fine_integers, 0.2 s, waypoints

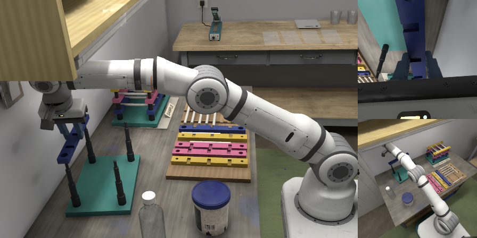R 759 41 188, 5 -34 -94, 99 14 0, 28. Base. Camera 307 855 706, 16 -86 -49, -99 -15 -6
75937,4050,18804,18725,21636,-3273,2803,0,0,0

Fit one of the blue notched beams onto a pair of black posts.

75937,4050,16804,18842,21532,-3312,38,-13,0,0
